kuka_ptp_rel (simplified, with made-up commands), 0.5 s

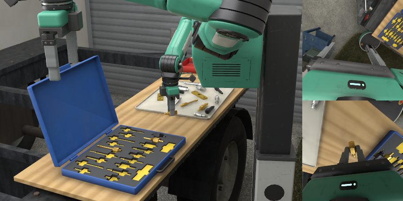R joints 53 74 -107 136 -139 65 56, 265 -315 79, 0 0 -100, -34 94 0, 24. L joints 24 111 -7 107 114 -101 13, 389 559 551, 0 0 -100, 0 -100 0, 110. Torso joints 863. Base. Camera 63 1437 827, 15 -92 -37, -99 -15 -4

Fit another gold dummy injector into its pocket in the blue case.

R: PTP_REL {A1 -0.23, A2 -21.42, A3 5.44, A4 -3.98, A5 3.51, A6 12.60, A7 21.99}
R: GRIP(0.2)
L: PTP_REL {A1 0.24, A2 -0.02, A3 -0.19, A4 0.08, A5 -0.02, A6 -0.02, A7 0.01}
